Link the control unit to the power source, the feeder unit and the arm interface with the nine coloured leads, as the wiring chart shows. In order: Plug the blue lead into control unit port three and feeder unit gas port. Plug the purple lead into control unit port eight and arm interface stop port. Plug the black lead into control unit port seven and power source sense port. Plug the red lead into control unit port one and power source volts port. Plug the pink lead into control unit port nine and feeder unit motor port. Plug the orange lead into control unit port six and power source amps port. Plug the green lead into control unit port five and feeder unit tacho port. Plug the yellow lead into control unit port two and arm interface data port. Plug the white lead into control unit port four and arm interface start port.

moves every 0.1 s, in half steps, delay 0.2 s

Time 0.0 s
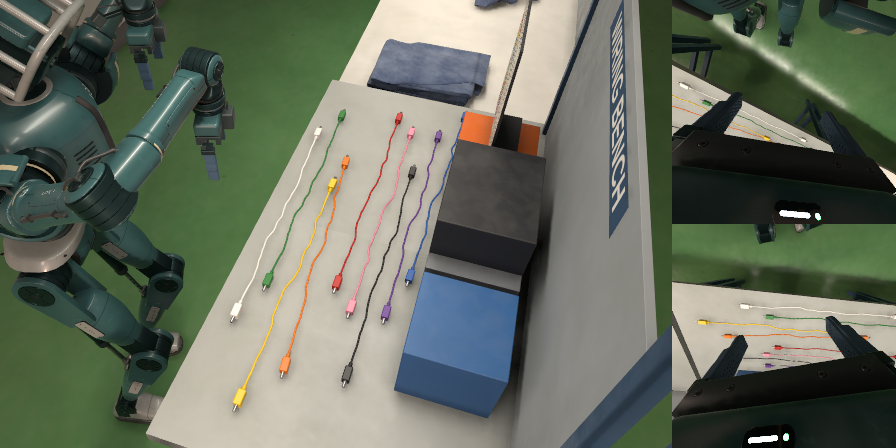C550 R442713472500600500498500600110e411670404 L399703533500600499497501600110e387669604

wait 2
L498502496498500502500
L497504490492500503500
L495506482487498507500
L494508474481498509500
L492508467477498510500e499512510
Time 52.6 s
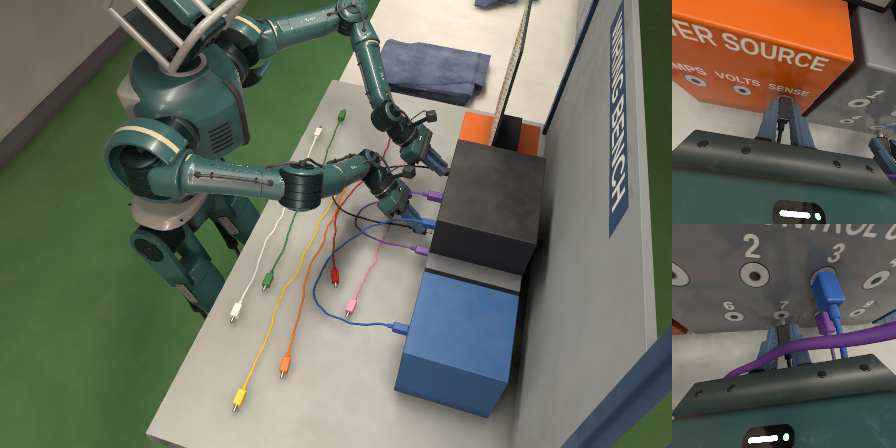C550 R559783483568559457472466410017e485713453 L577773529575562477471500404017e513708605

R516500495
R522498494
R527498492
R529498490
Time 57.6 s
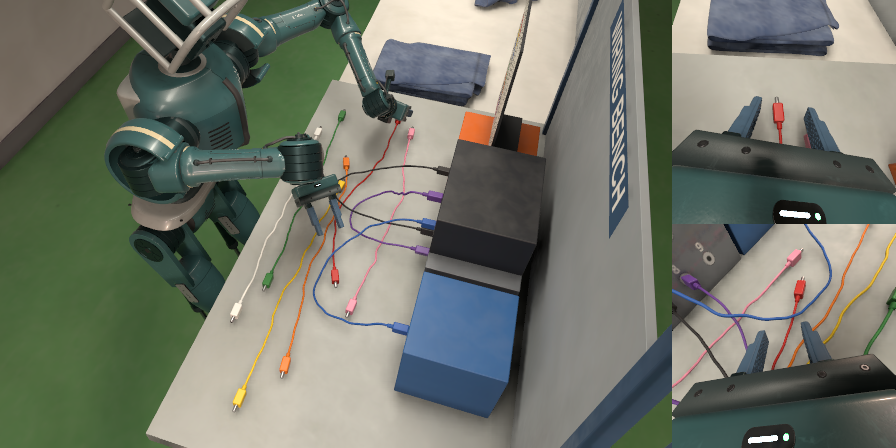C550 R501783481536561430411500455047e485703461 L554782603541562567585500448056e500714624

hold
hold
L502512506
L505534516
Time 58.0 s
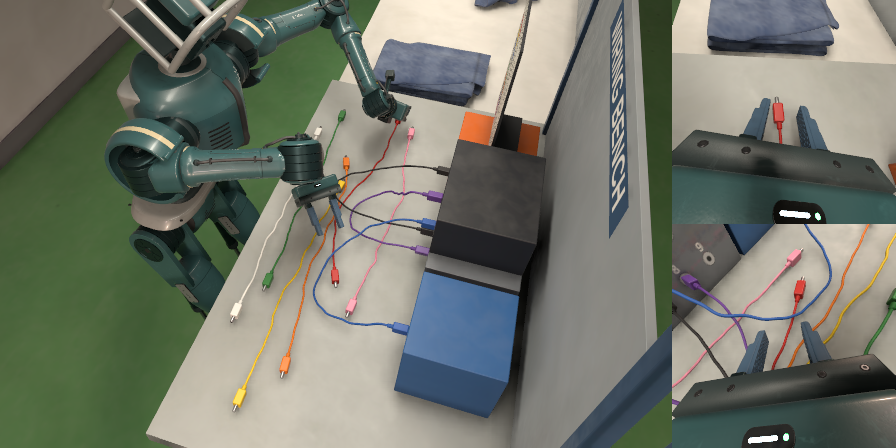C550 R501783481536561429411500455047e485703461 L554782603541562567585500448038e500714624

L507548519500498500500
L503548510e511510487
L500534504
hold
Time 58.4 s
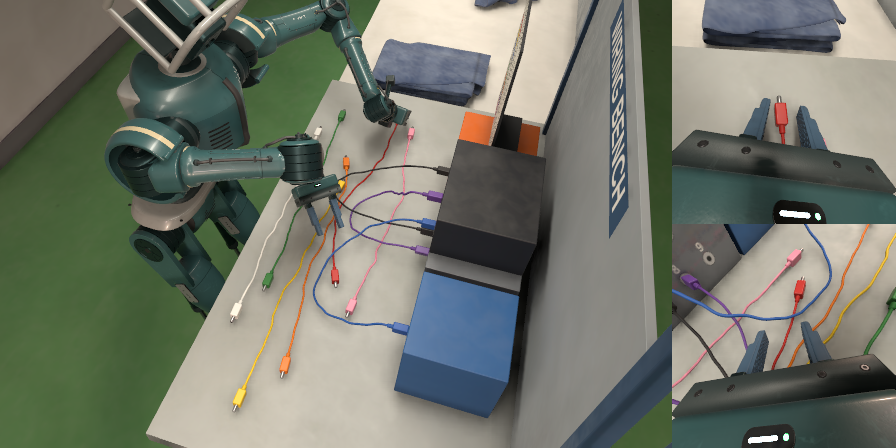C550 R501783481536561429411500455047e485703461 L555789606540561568586500449038e500717624

L500504500
L500500500500500500462
hold
hold
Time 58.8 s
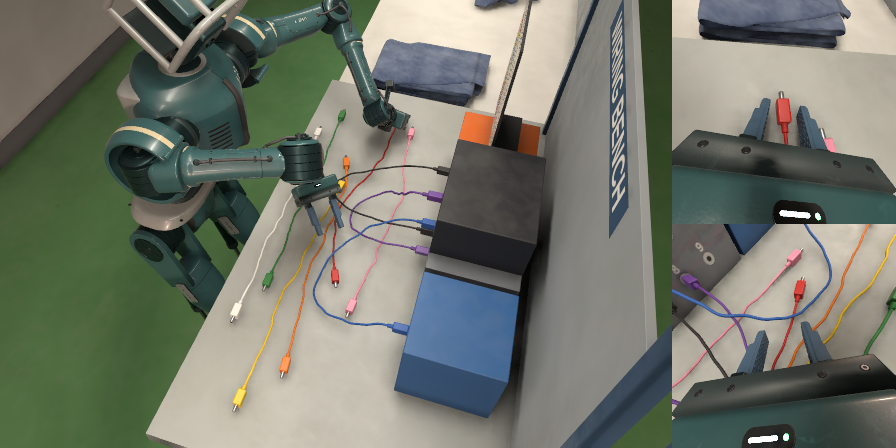C550 R501783481536561430411500455047e485703461 L555792607540561568586500449036e501717622

hold
hold
hold
L500498502
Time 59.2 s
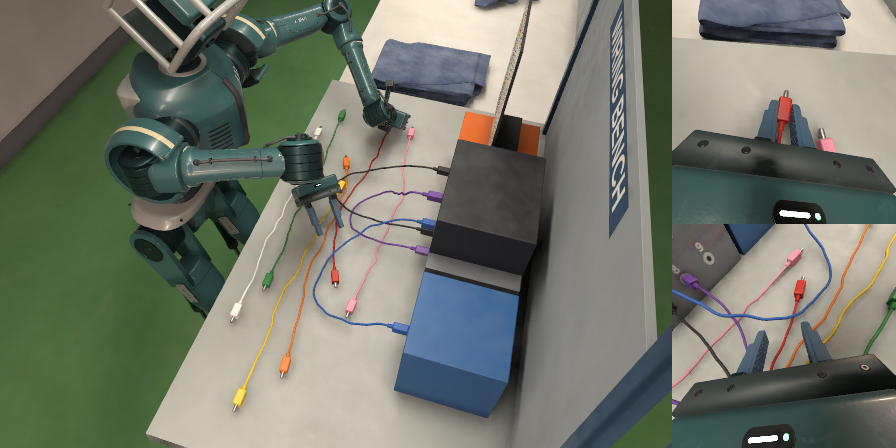C550 R501783481536561430411500455047e485703461 L555792607540561568586500449017e501717622

L489482513500496500500
L478466531500490500500
L468466550500488500500
L465478566500488500500
L467486572500488500500
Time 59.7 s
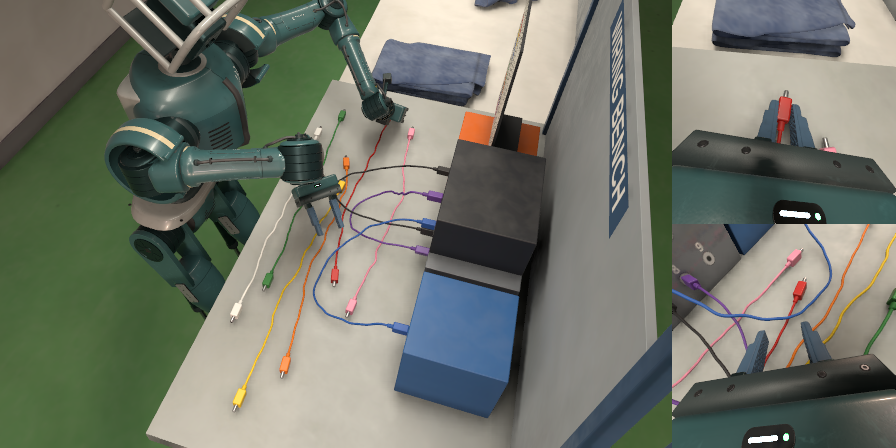C550 R501783481536561430411500455047e485703461 L551788611537562570588500453017e498716625

L467492574500488500500
L467494574500488500500
L469496572502488500500
L474496558502490500500
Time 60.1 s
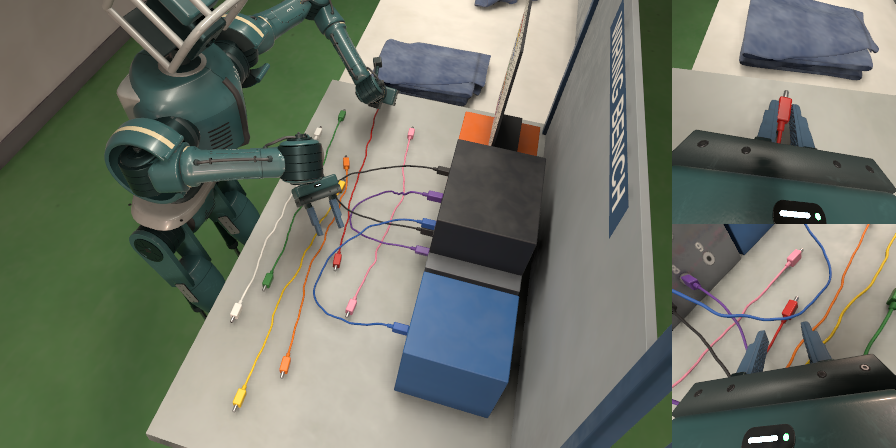C550 R501783481536561430411500455047e485703461 L544785626531562572592500461017e487714635

L481496545500492500500
L488498527
L493498516
L497500508
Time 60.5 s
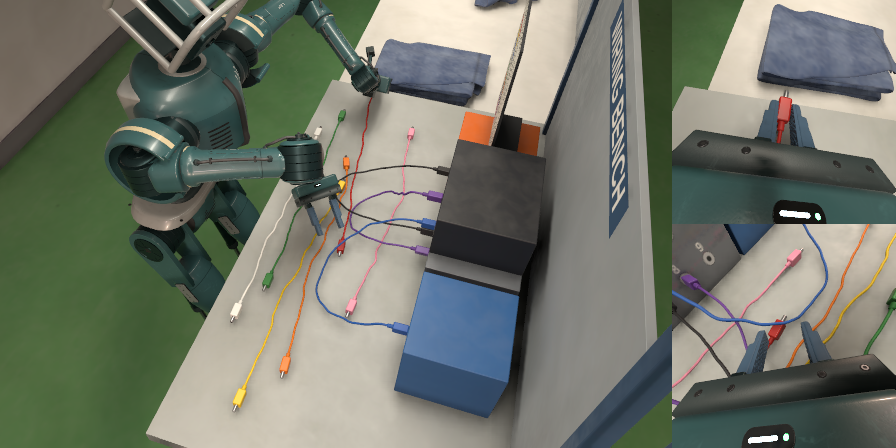C550 R501783481536561430411500455047e485703461 L538784638526562574595500467017e477714641

L500500504500498500500
hold
hold
R506504502500510500487
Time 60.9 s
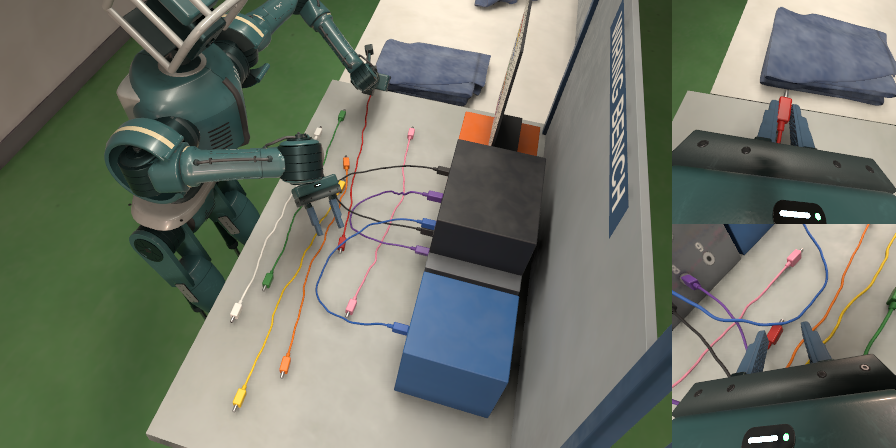C550 R501783481536561429411500455047e485703461 L538784640525562575595500468017e475714642

R512508503500524500500
R522512506500538500500
R526516508500546500500
R526516508502546500500
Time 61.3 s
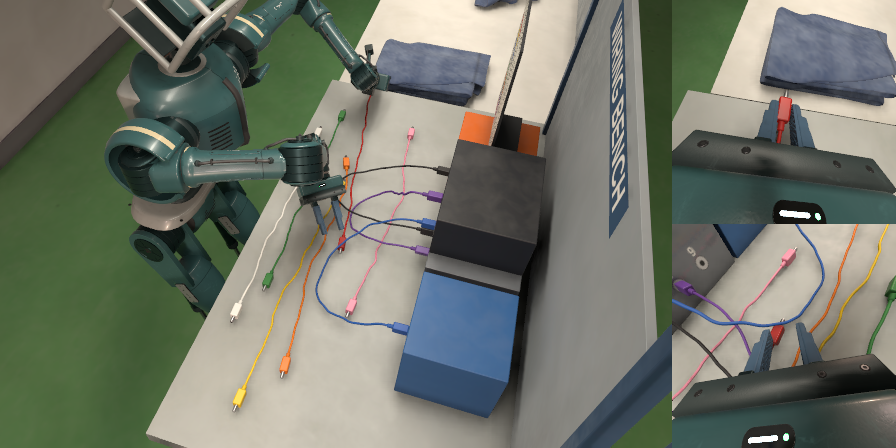C550 R503784482527561426406500466034e485705462 L538784640525562575595500468017e475714642

R522518504502540500500
R514520495500526500500
R507522486500512500500
R503524482
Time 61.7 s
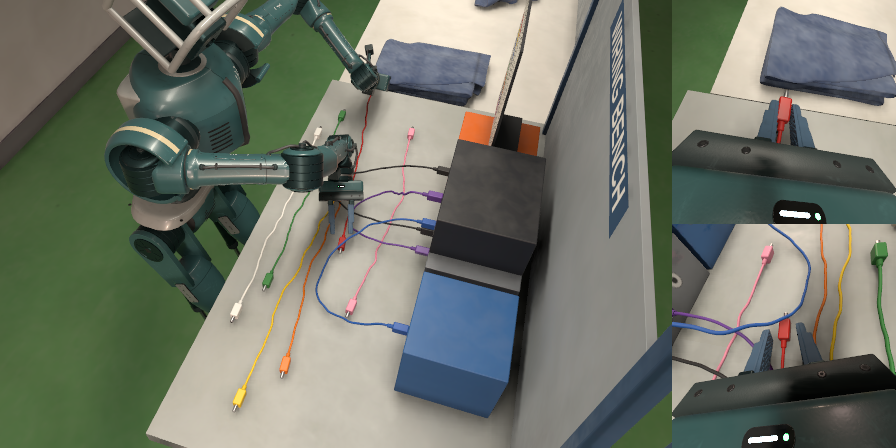C550 R508788483501562421400500498034e485714466 L538784640525562575595500468017e475714642

R501522482500500498466
hold
R500504498500500500500
R500500500
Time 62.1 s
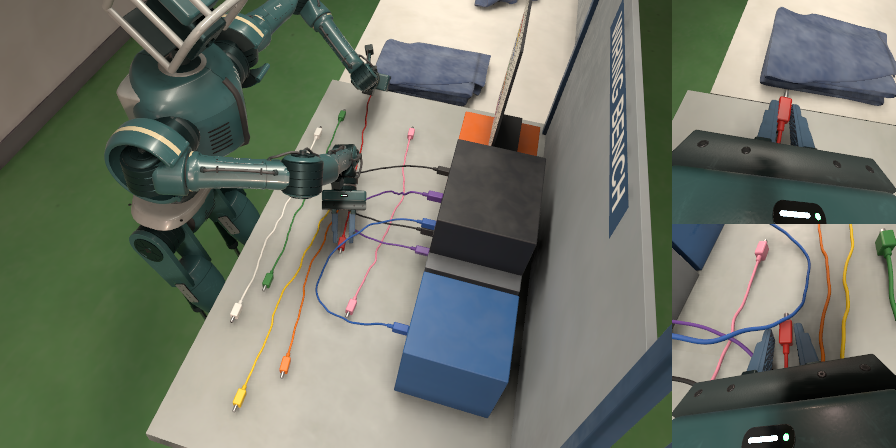C550 R509793479499561421400500501020e485718465 L538784640525562575595500468017e476714642

hold
hold
R500500504 L500498502
R495496520504494500500 L498486506500502500500
R487490537506488500500 L495472508498504500500
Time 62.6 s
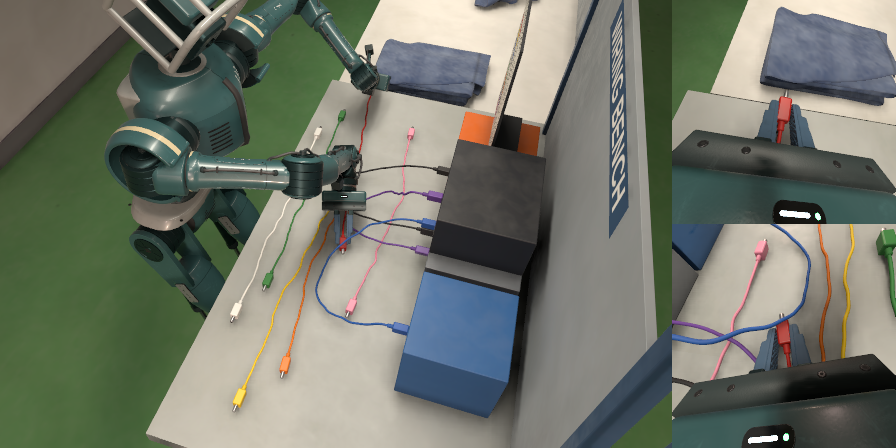C550 R509793479499561421400500501017e485718465 L538784640525562575595500468017e475714642

R482478535504484500500 L489464507498506500500
R476468524502484500500e502466506 L481460509500506500500
R471452518500482500500 L471458508500506500500
R463438513500478500500 L461458507500508500500
